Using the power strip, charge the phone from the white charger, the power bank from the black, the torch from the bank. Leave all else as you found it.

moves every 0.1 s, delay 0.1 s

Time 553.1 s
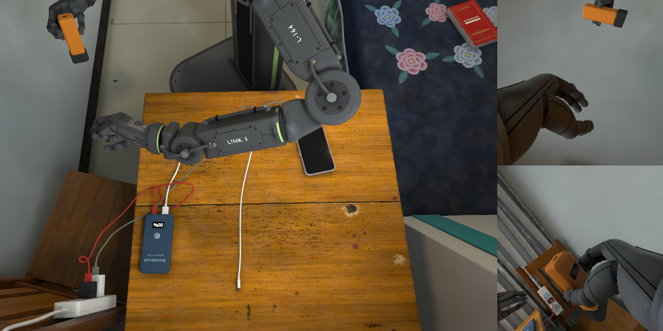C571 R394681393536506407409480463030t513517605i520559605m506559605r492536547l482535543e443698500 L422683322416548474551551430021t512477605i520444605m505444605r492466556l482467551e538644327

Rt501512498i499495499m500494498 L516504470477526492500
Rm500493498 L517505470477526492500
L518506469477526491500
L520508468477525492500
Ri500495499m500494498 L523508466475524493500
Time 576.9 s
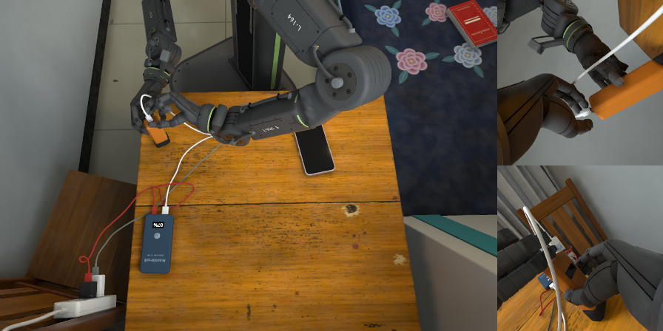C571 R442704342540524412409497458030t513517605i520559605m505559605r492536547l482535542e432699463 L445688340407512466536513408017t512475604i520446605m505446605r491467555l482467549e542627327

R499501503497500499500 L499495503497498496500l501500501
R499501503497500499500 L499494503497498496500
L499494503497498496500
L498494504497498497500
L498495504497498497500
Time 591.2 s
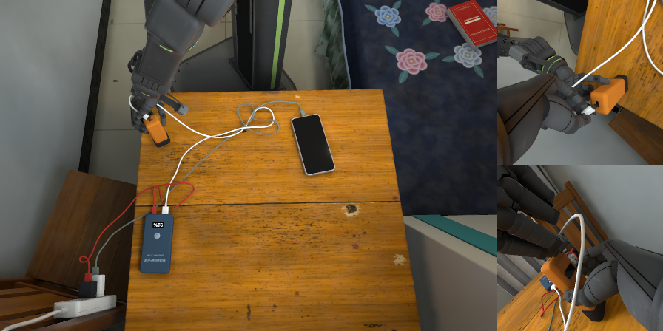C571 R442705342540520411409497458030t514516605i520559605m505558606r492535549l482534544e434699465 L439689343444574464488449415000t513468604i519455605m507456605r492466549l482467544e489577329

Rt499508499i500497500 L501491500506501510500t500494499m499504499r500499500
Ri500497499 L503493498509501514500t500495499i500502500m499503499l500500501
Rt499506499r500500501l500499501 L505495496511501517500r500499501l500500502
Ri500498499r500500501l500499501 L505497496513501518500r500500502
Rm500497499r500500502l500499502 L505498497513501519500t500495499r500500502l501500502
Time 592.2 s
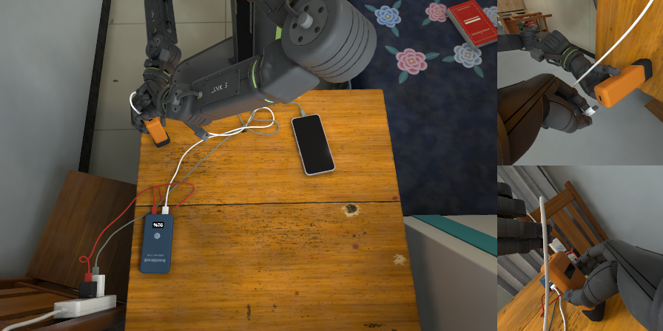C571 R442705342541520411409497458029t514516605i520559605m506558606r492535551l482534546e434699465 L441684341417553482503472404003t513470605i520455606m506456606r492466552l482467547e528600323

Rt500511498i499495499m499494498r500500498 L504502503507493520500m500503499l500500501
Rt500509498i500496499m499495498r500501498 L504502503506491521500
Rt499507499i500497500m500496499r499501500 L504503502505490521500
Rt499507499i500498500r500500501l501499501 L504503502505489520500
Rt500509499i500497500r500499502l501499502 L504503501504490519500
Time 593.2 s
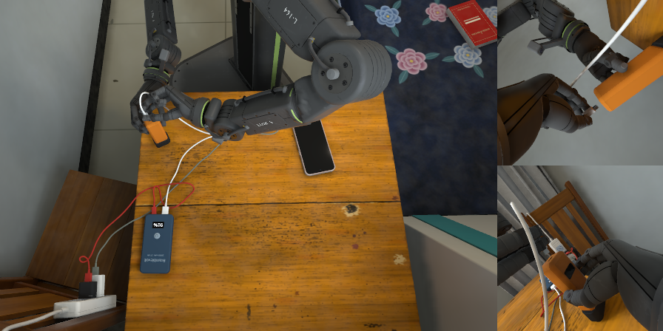C571 R442705342540520411409497458030t514516605i520559605m506558606r492535550l482534546e434699465 L443685341406509468532498405003t513470605i520455606m506456606r492466554l482467548e539621325

Rt500509498i500496499m499495498l500499501
Rt500509498r500500499
Rt500507499i500498500m500496499l500501499
Rt500509499i500497500m500496499
Rt500514498i499495499m500494498
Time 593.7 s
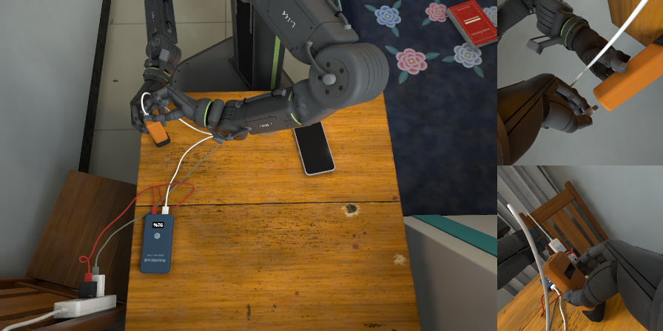C571 R442705342540520411409497458030t514515605i520558605m505558606r492534552l482533547e434699465 L444685341406506465535500406003t513470605i520455606m506456606r492466554l482467548e538622324

Rt500515497i499494498m500493497r500501498l500501498 L500500502500499500500
Rt500511498i499495499m500494498 L500500502500498501500
Rt500509499i500497500m500495499 L500501503500496501500
Rt500508499m499496499 L501501503500495501500
Rt500507499l501499500 L501502503500494501500
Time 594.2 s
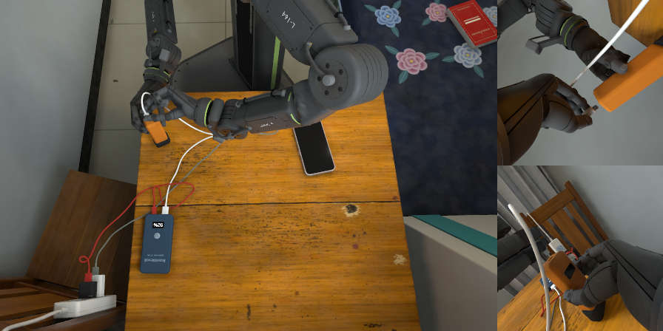C571 R442705342540520411409497458030t514516605i520559605m506558606r492535549l482535545e434699465 L444685341407505464537500407003t513470605i520455606m506456606r492466554l482467548e538623324

Rt499506499i500498499r500499501l501499501 L501502503500495501500
Rt499505499m500496499r500499502l501499502 L500501503500495501500
Rm500497499r500499502
Ri500498500r500500502l500500502 L500500502
Rt500509499i499497500m500495499
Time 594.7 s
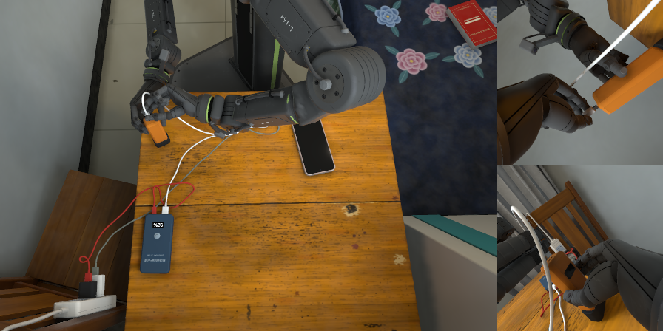C571 R442705342540520411409497458031t513516605i520559605m505558606r492534551l482534546e434699465 L444686341410504458543501409003t513470605i520455606m506456606r492466554l482467548e538624324

Rt500513498i499494499m500493498r499501499l500500499
Rt500512498i499495499r499500498
Rt500509498i500496499m500495498r500500498l500500498
Rt500508499i500497500
Rt500506499i500498500m499496499
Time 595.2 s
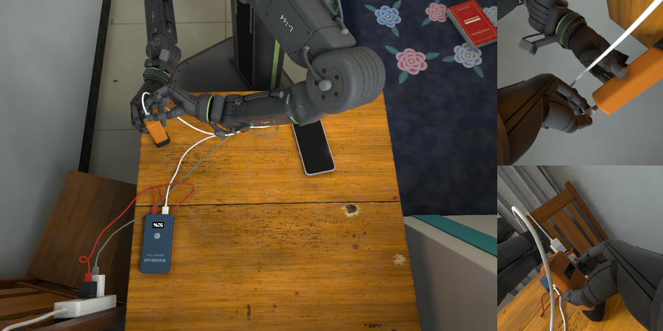C571 R442705342540520411409497458030t514516605i520559606m506558606r492535550l482534545e434699465 L444686341410504457543501410003t513470605i520455606m506456606r492466554l482467548e538624324

Rm499497499r500500501l500500501 L501500501
Rt500505499r500500502 L501501501
Ri500498499m500497499l501500502 L501502501
Rr500500502 L500503501
Rt500507500m500496499 L500503501
Rt500511498i499496499m500494498
Rt500516497i499493499m500492497r500500498l500500499 L501502501
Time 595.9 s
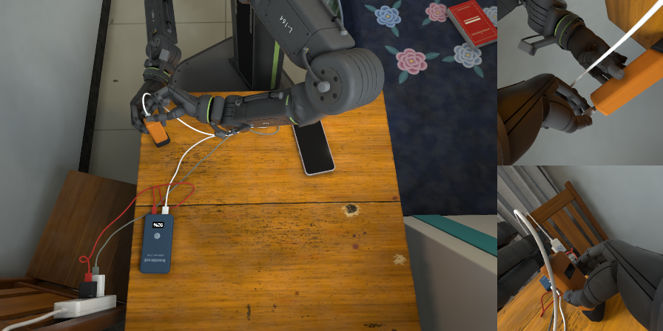C571 R442705342540520411409497458031t514515605i520559605m505558606r492535552l482534547e434699465 L444687341410504457543501410003t513471605i520455606m506456606r492466554l482467548e537625323

Rl500500498
Rt500513498i500494499m500493498r500500498
Rt500510498i500496499m499494498r500500498l500500498 L500501501
Rt500508499m499495499
Rt500507499i499498500m500496499r499501499l500501499
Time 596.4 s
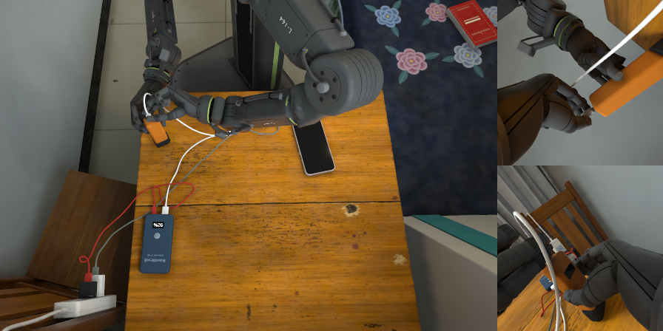C571 R442705342540520411409497458030t513516605i520559605m506558606r492534550l482534545e434699465 L444687341410504457543501410003t512470605i520455606m506456606r492466554l482467548e537625323

Rt500506499l500500501
Rt500505499m500497499r500500502l500500502
Ri500498499
Rr500499503l501499502 L501501500
hold
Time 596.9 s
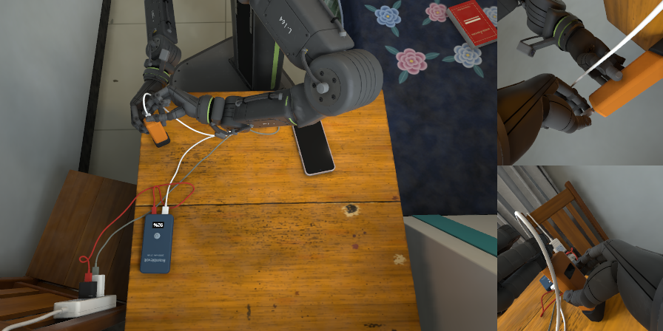C571 R442705342540520411409497458031t513515605i520559606m505558606r492535551l482534546e434699465 L444687341410504457543501410003t511470605i520455606m506456606r492466554l482467548e537625323

Rt500510499i500496500m500495499 L501502500
Rt500514497i499494499m500493497r500501499l500501499
Rt501518497i499492499m500491497r500500498l500500498
Rt500514498i499494499m499493498r500500498l500500498
Rt500511498i500496499m499494498r500500498l500500498
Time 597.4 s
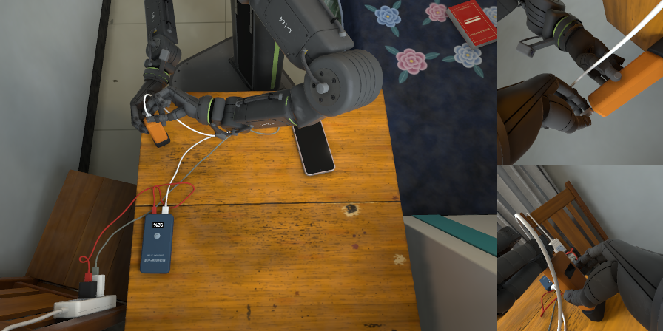C571 R442705342540520411409497458029t513516605i520558606m506558606r492535551l482534546e434699465 L444688341410504457543501410003t511470605i520454606m506456606r492466554l482467548e537626323

Rt500509498i500497499m499495498r500501498
Rt500507499m500496499l500501499
Rt500506499i500498500r500500501l500501501 Lt504494499i496503498m497503496l500500501
Rt500505499m500497499l500500502 Lt505491498i496502498m497501496
Rr500499502 Lt507489497
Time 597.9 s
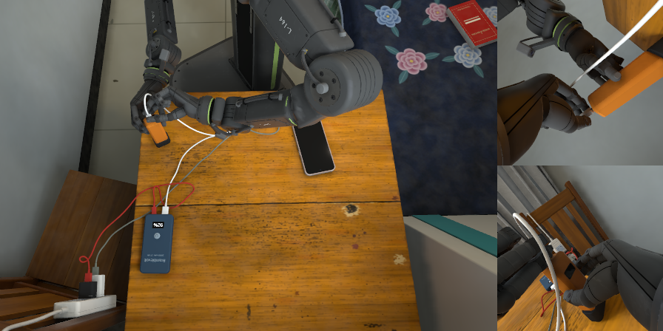C571 R442705342540520411409497458030t513516605i520559606m505558606r492535550l482534545e434699465 L444688341410504457543501410002t512470605i518455605m504456605r492466554l482467549e537626323

Rr500500502l501499502 Lt507487496i498504497m499504495
Rr500500502 Lt507486496i500508496m501507493
Rt500508499m500496499 Lt506485495i501512494m502511491
Rt500509499i499496499m500495499r500500499
Rt500510499l500501499 Lt498498499i501504499m501502501
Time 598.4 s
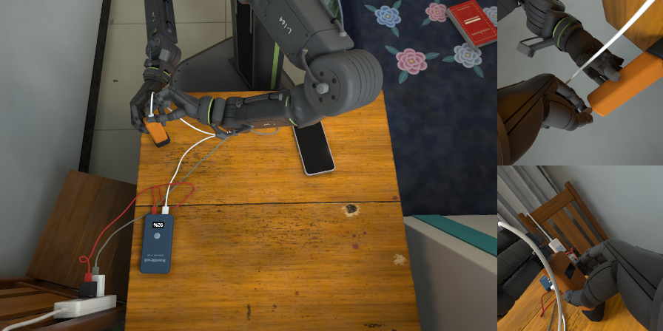C571 R442705343540520411409497458030t513516605i520559606m505558606r492534552l482533547e434699465 L444688341410504457543501410000t516469605i517455603m504458599r492466554l482467549e537626323

Rt500509499r500500498 Lt495497498i500506499m500502503
Rt500507499i500497499m500496498l500501499 Lt493494497i500508499m499504503
Rt500506499i500498499 Lt493490495i499511497
Rt500505499m500497499r500500501 Lt494486494i498512495m500504499
Rl500499501 Lt496482494i498512494m501504496
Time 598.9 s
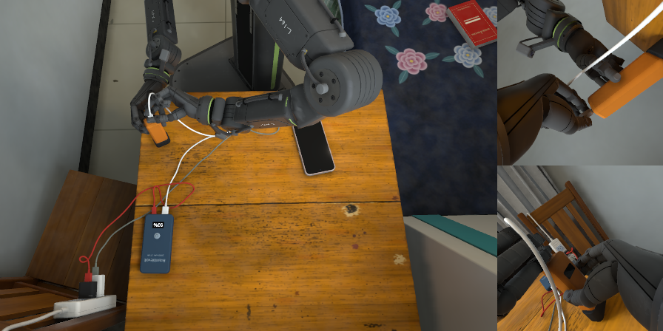C571 R442705342540520411409497458030t514516605i520559605m505558606r492534550l482534546e434699465 L444688341410504457543501410000t512472605i518457605m503460604r492466554l482467549e537626323

Rt500510499i500496500m500495499
Rt500514498i499494499m499492498r500501499l500500499 L500499501
Rr500500498 Lt506496500i503499499m501501496
Rt500513497r500500498l501501498 Lt510494499i504496500m501502495
Rt500510498i500495499m500494498r500500498l500501498 L500499501500499499500t512491499i504495500m501503495
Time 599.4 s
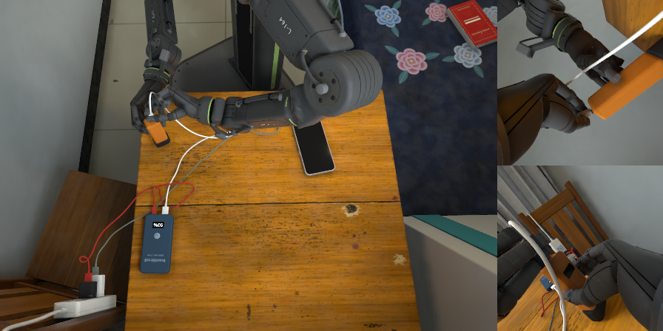C571 R442705342540520411409497458029t514516605i520559606m505558606r492535550l482534546e434699465 L444688341410504457543501410000t510470605i516457604m504458602r492466554l482467549e537626323

Rt500508498i500496499m500495498 L500500500501500498500t510489497i503500498m500505495
Rt500507499i500497500m500496499 L499500500503500496500t506489497i500504498m500506497
Rt500506499i500498500r500500501l501499501 L499500500505501495500t501489495i498506498m499507499
Rr500500502l501499502 L499499501506501493500
Rm500497499 L499499501507501492500t495501499i497505499m500498503
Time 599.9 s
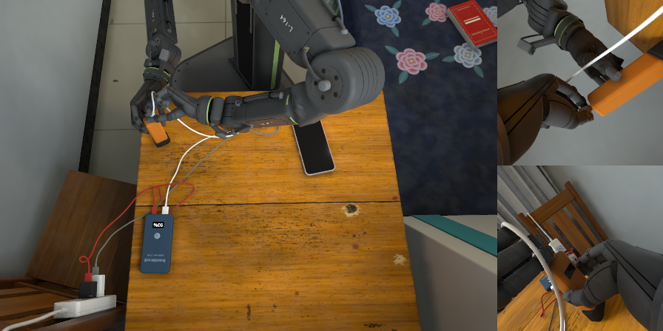C571 R442705343540520411409497458030t513516605i520559606m505558606r492535549l482535544e434699465 L444688341410508457543502410000t518466605i520454604m504462598r492466554l482467549e537625324

Rt500505500r500500502l500500502 L499499501507501491500t492502500i497509498m500494504
Rr500499502 L499498500507501491500t491502500i498510498m500491505
Ri500499500l500499502 L498498500508502491500t492499500i500511497m502493503
Rt499505499r500500502 L498498500508502492500t497497499i501511496m501499500
L498498500507502492500t504493499i500509495m500503498
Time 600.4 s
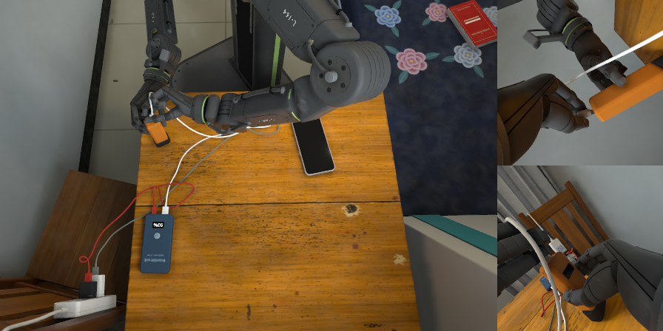C571 R442705342541520411409497458031t514515605i520559606m505558606r492534552l482533547e434699465 L443688341411524460542506409000t507470605i517460604m504455603r492466554l482467549e539621324

L499498499506501492500
Rl500500501 L499499500505501493500
L499499500505501495500t509496499i501494500m500502499
L500499501503501496500t513494497i503490501
Rm500498499 Lt516492496i504490501
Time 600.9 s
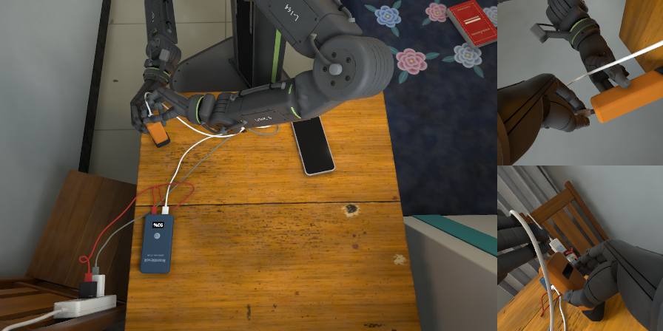C571 R442705343540520411409497458031t513515605i520559606m505558606r492534553l482533549e434699465 L443688340414536465541510409000t511469605i516458603m504459601r492466554l482467549e539619325

L500499501501500499500t513492496i504495501
Rt501507499i499498499m500497499 L500500501t507492497i500503500
Rt501512499i499496499m500496499r500500499l500501498 Lt499494499i498506500
Rt502515498i499495499m500495499r500500498l501500498 Lt491495500i498506499
Rt502519496i500494498m499493498l501501498 Lt485497500i499504499
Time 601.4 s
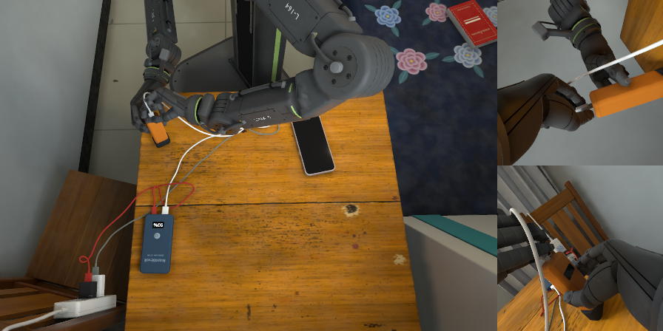C571 R442705343541520411409497458030t513515605i520558605m505558605r492535553l482533548e434699465 L442688340414537465541510409000t519466604i518455604m504460601r492466554l482467549e539618325

Rr500500498l501501498 Lt482498499
Ri499493498r499500498l500500498 Lt485499498i499505498
Rr499500498l500500498 Lt498500500i499507498
Lt507500499i499507497
Rt501513498i500495499m500494498r500501498l500500498 Lt510499500i499506498
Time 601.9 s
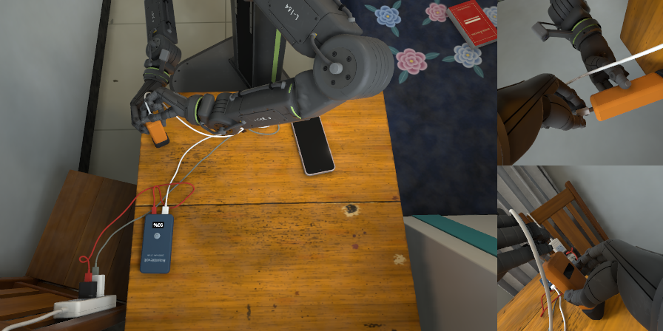C571 R442705342540520411409497458029t513516605i520558605m505558606r491534550l482534545e434699465 L442688340414537465541510410000t505468605i517459603m504458601r492466554l482467549e539618325

Rt501510498i500496499m500495498l500501498
Rt501508499i500497500m500496499l500501499 Li501502499
Rt501507499i500498500l500500501 Li501500499
Rm500497499r500500502l500499502 Li501498500
Rt500506499l501499502 Lt504497499i501497500
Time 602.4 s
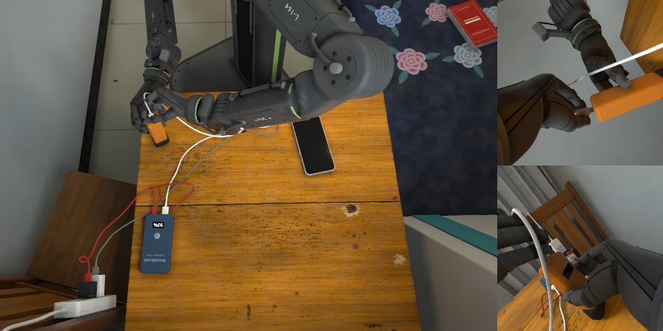C571 R442705342540520411409497458030t513515605i520558606m505558606r492535548l482534544e434699465 L442688340414537465541510409000t511469605i517460603m504459601r492466554l482467549e539618325

Ri499499499m500498499r500499503l501499502 Lt506496499i501497501
Rt500505500l501500502 Lt506495498
Rt501507499i500498499m500497499r500499502l500500502 Lt505495498i499500500
Rt501512498i500495499m500495499r500500501 Lt503495498i499502500
Rt502518496i499493499m500492498r500500499l500500499 Lt498503500i501498501m500496502r500500502l500500501
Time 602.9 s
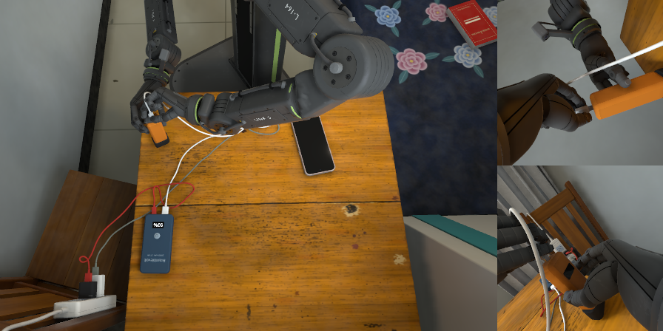C571 R442705343540520411409497458031t513515605i520558605m505558605r492534552l482533547e434699465 L442688340414537465541510409000t515466604i518456604m504460601r492466554l482467549e539618325

Rt502521495i499491498m500490497r500500498 L500499502499501499500t497511500i502490501m501486504
Rt502519496m499491498l501501498 L500499502498503497500t497518500i502484501m501481504
Rt502516497i499493499m499492498r500500498l501501498 L499498502497505495500t498516500i501485501m501484502
Rt501513498i499495499m500494498r500500498 L499498502496506493500t500508500
Rt501510498i500496499m500495498r500501498l500500498 L498498501495507491500t501501500m500495500
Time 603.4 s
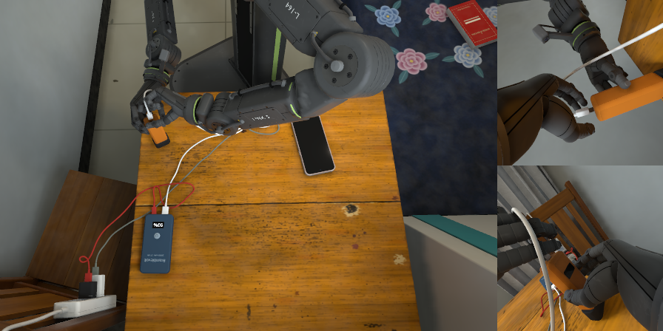C571 R442705342540520411409497458029t513516605i520558605m505558606r492534550l482534545e434699465 L442688340414540467538507408031t512483604i520440605m505441605r492466556l482467550e539618325

Rt501508499i500497500m500496499 L498498501495508490500r499501500
Rt501507499r500501500l500500501 L497497501494509489500t500499500
Rt500506499i500498499m500497499r500500501 L497497501494509489500
Rt500505499i500498499r500500502l500500502 L497497501494509489500m501499501
Rr500499503l500499502 L497498501494509489500m501500501
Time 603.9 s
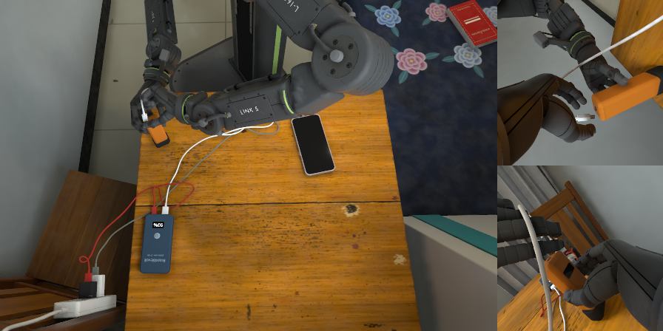C571 R442705342540520411409497458030t513516605i520559606m505559606r492535549l482534544e434699465 L442688341417548473529496404033t513483604i520438605m505437605r491467556l482467550e538614325

Rl500499502 L497498501494509488500
Rt501511498i499495499m500495498 L497498501494509488500
Rt501516497i499493499m500493498r500501499l500500499 L497497502494509489500r501500500
Rt501519496i499491498m500491497r500500498 L496498503493508489500m500501499
Rt501517496i499492498r500500498l501501498 L496499503492507489500
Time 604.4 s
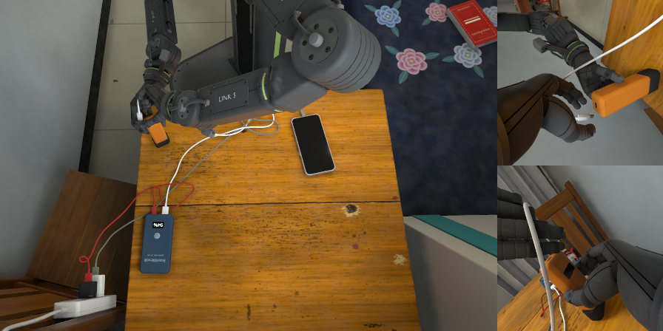C571 R442705342540520411409497458030t513516604i520558605m505558605r492534551l482533546e434699465 L441687341422559479515485402033t513483604i520438605m506437606r491467556l482467550e530605322

Rt501515497i500494498m500492498r500500498l501501498 L496499504491506489500r500499499
Rt501512498i500495499m499494498r500501498 L496500504491506489500
Rt501511498i500496499 L497500504490505489500
Rt501510499m500495499l500501499 L497501504490505489500
Rt501509499 L497501504490505489500r500500501
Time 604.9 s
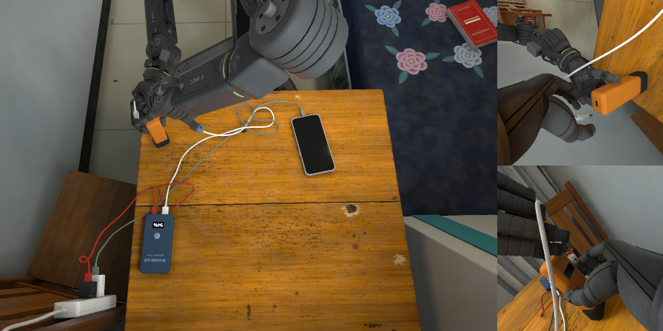C571 R442705342540520411409497458030t513516605i520559605m505558606r492535548l482534544e434699465 L439688341430568477503471404032t513483604i520438605m506439605r492466555l482467550e515593321

L497501504490505489500
Rt501507499i500497500m500496499r499500501l500499501 L497501504490505489500
Ri500498500l500499502 L497500503490504490500
Rt500506499m500497499r500499502l500499502 L497500503491504490500
Rt500505499r500499502l500499502 L498500503493503492500
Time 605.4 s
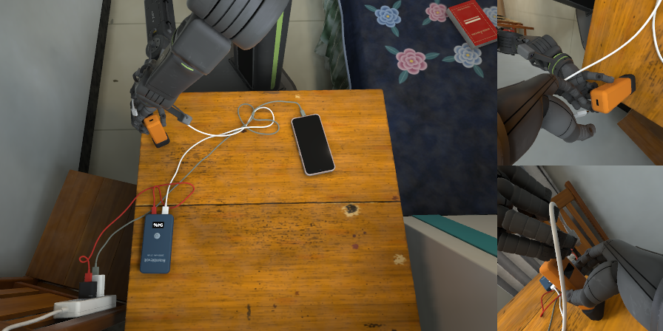C571 R442705342540520411409497458030t513516605i520559606m506559606r491535549l482534545e434699465 L438689342440575471491457410032t513483604i520438605m506439605r492466556l482467550e498582325

Rr500499503l500499502 L498500503494503494500
Ri500498499l500500502 L499500503496502496500
Rr500500502
Rt500509499i499497499m499495498
Rt500513498i499495499m499493498r500501498l501500499
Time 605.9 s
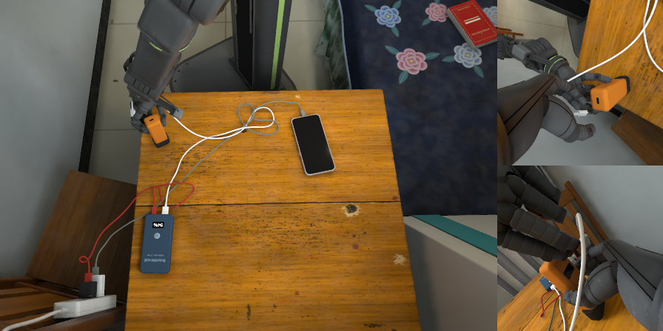C571 R442705342540520411409497458031t513515605i520559605m506558606r492534553l482534547e434699465 L438689343445577468485453413032t513483604i520438605m506439605r492466556l482467550e487577329

Rt501518496i499492498m500491497l501501498
hold
Rt501515497i499494499m500492498r500500498l500500498
Rt500514498m499493498l500500498
Rt500512498i500495499r500501498
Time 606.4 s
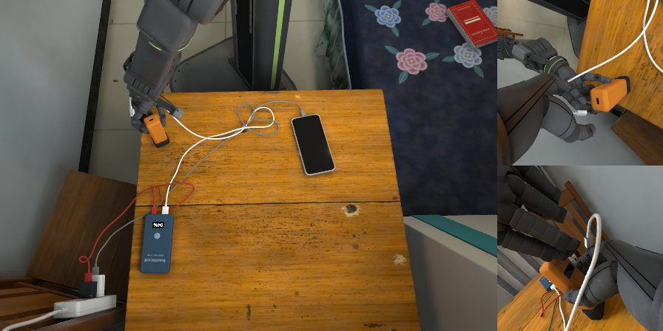C571 R442705342540520411409497458029t513516605i520558605m506558606r492535550l482534545e434699465 L438689343445577468485453413032t513483604i520438605m506439605r492466556l482467550e487576330

Rt500510498i500496499m500494498r500501498
Rt500508498m500495498
Rt500508499i500497500r500500501l500500501
hold
hold
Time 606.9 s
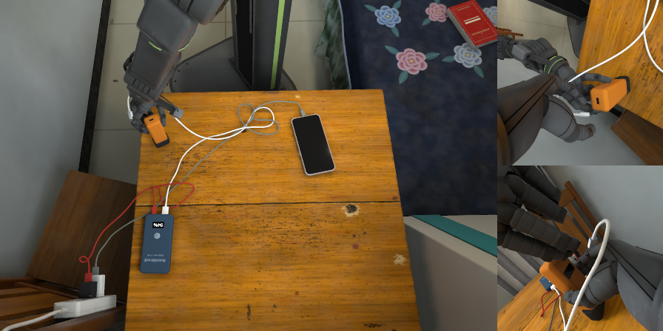C571 R442705342540520411409497458030t513516605i520559605m505558606r492536549l482534544e434699465 L438689343445577468485453413032t513483604i520438605m506439605r492466556l482467550e487576330

hold
Rt500508499m500496499r500499501
Rt500507499i499498499l501499501
Rt500506499m500497499r500499501
Rt500505499r500500502l500499502
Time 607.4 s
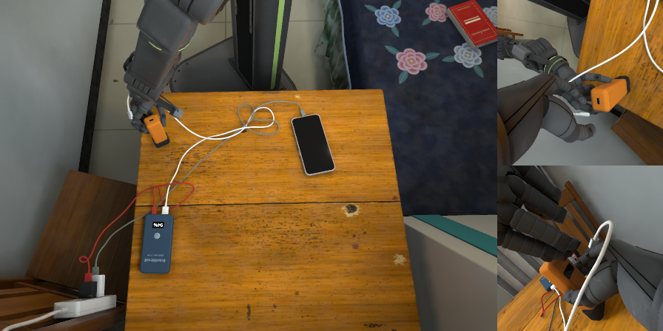C571 R442705342540520411409497458030t513516605i520559605m505558606r492535550l482534545e434699465 L438689343445577468485453413032t513483604i520438605m506439605r492466556l482467550e487576330

Ri500498500r500500502l500500502
hold
hold
hold
Rt500508499i500497499m500495499
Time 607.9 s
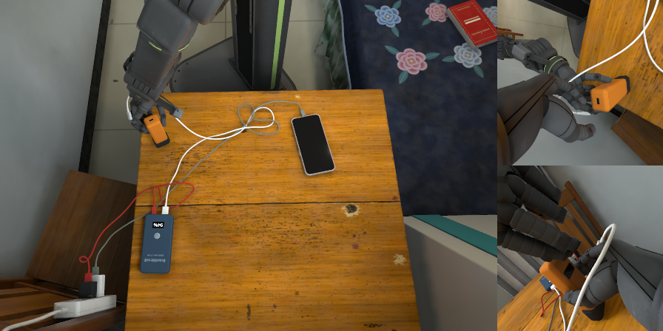C571 R442705342540520411409497458031t513515605i520559606m505559606r492535552l482534547e434699465 L438689343445577468485453413032t513483604i520438605m506439605r492466556l482467550e487576330

Rt501513498i500494499m500493498r500500499l500500499 Li500501500
Rt501514498r500500498l500500498 L500498502502499500500t500496500i500505500m500505500
L500497505505497500500
Rt500511498i499496499m500494498r500500498l501501498 L499495508508494500500t500496500i500506500
Rt500509499m500495499r500501498 L498494511512492499500t500496500m500504500
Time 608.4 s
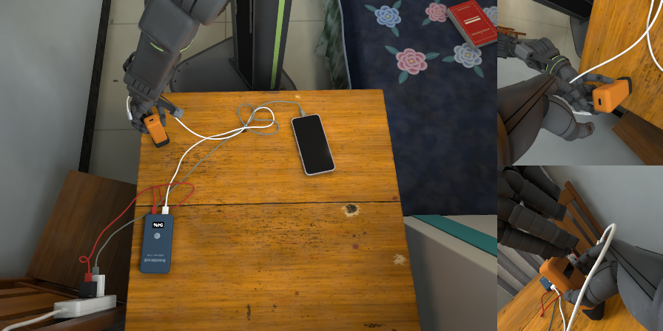C571 R442705342540520411409497458029t513516605i520558606m506558606r492535550l482534545e434699465 L438689344446578469486455412025t513480604i520443606m506443605r492466556l482467550e488577329

Rt500508499i499497499 L498493513515490499500
Rt500507499m499496499r500500501l500500501 L497493515518489499500t500496499i500504499m499502499
Rt500506499i500498500 L497494516519488500500t502482494i499510497m499509497r500500498l501500498
Rr500499502l500499502 L497495516519488500500t500498500i500501500m500501500r500501500l501500500
Rt500505499m500497499r500499502l500499502 L497497516519488500500t501489497i499504499m500506499r500500498l500500499
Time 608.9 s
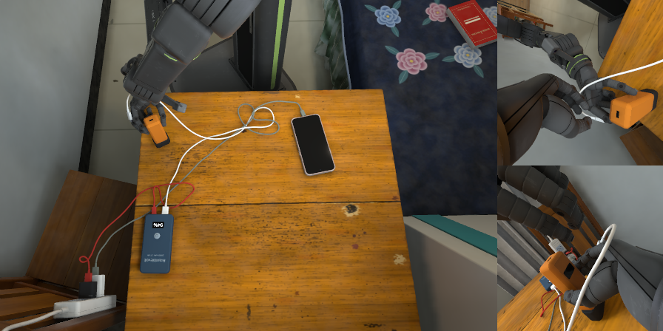C571 R442705342540520411409497458030t513515605i520559606m505558606r492535550l482534545e434699465 L437687349450584479499476403005t514468602i519452604m505450603r492466555l482467549e493579327

L497499517520488499500t499508503i501494502m500496502r500500501l500500501
Ri500498499r500500502l500500502 L498502517520487499500i501495501
Rt500505500 L498504517520487499500m500495501
L498505516519488500500
Rt500509499i500496500m500495499 L498505514517489500500
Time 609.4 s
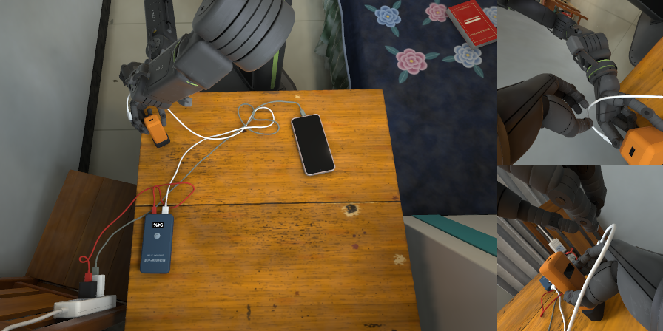C571 R442705342540520411409497458031t513515605i520559605m505558606r492534553l482533548e434699465 L436687356454589495517503401016t513474604i520446605m505446605r492466556l482467550e499588321

Rt500511498i499496499m500494498r500500498l500500498 L498505512514491500500
Rt500509498m500495498 L499504510511493500500
Rt500508499i500497500m500496499 L499502508508495500500
Rt500507499i500498500 L500501505
Rt500508499i500497500m500496499
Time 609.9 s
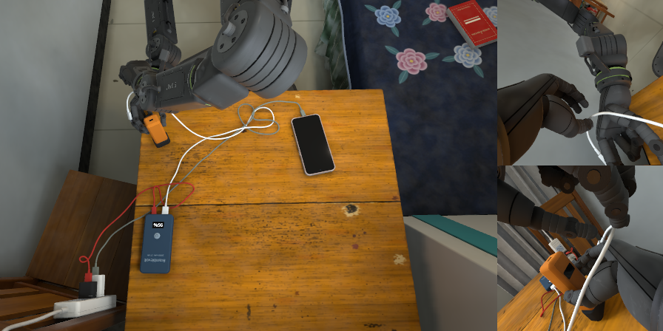C571 R442705342540520411409497458030t513516605i520559606m505558606r492534551l482533546e434699465 L435689360454589505527520406017t513475605i520446605m505446605r492466556l482467550e503597317

Rt500507499i500497499
Rt500506499i500498499
Rm500497499r500500501l501500501
Rt500505500
L499501501500502498500
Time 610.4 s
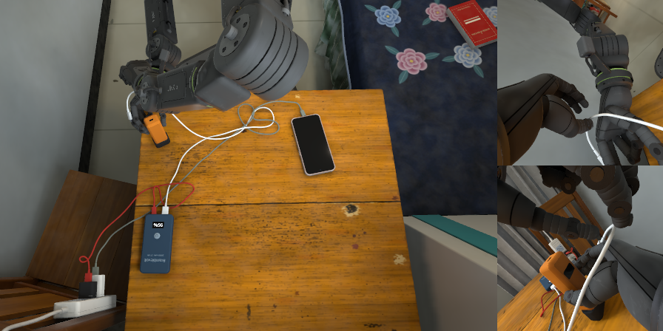C571 R442705342540520411409497458031t513515605i520559605m505558606r492534551l482533546e434699465 L435689360454589506528521406017t513475605i520446605m505446605r492466556l482467550e504598317

Rt500509499i499497500m500495499 L498502501500504496500
Rt500508499r499500499 L497504501500507494500
Rt500507499m500496499 L496505500500509493500
Rt500506499 L496506500500510492500
Ri500498499r500500501 L495506500500509492500
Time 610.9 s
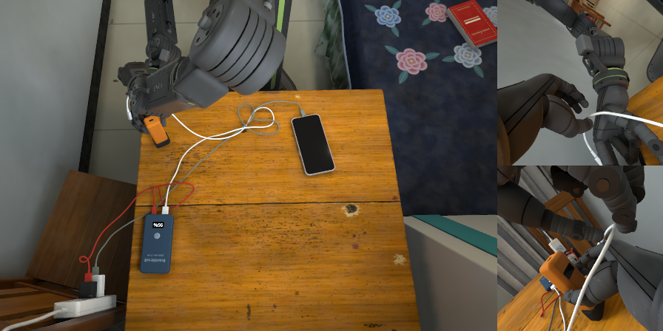C571 R442705342540520411409497458030t513516605i520559606m506558606r491534552l482533547e434699465 L434691360461592509522519404017t513475605i520446605m505446605r492466556l482467550e497596318

Rt500505499 L496505500499508493500
Rm500497499l500500501 L497503501499506494500
Ri500498500r500500501
hold
Rt500508499i500497500m500496499
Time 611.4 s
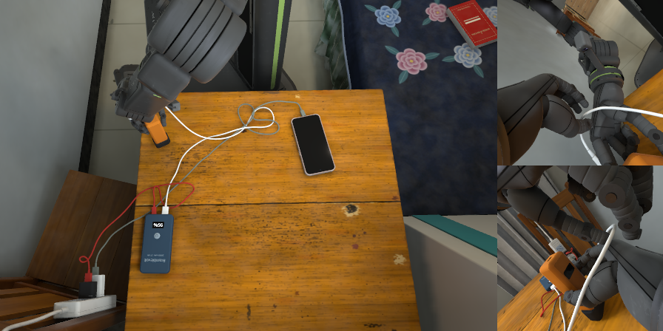C571 R442705342540520411409497458031t513515605i520559605m506558606r491534553l482533548e434699465 L433693360469594512515517403017t513475605i520446605m505446605r492466556l482467550e485592320

Rt500507499r500500499l500500499 L501500501
hold
Rt500506500 Lt500499500i500501500
Ri500498500r500500501l501500500 Lt500494500i500505500m500504500
Rt500505500m499497499l501500501 Li500505500
Rt500505499 Lt500495500i500506500m500504500
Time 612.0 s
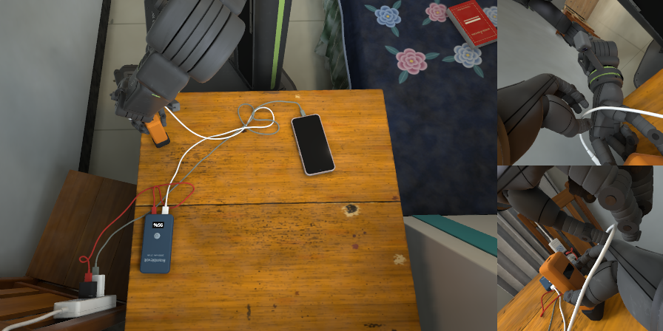C571 R442705342540520411409497458031t513515605i520559606m506558606r492534552l482533547e434699465 L433693360470595512515517403014t513473605i520447606m505447605r492466556l482467550e484592320

Rt500506499m500496499 Lt500495500i500506500m500505500
Lt500495500i500506500
Lt500495500i499506499m500505500
Rr500500501 Lt500494500i499507499m500505500
Rl500500501 Lt500493499m500506499
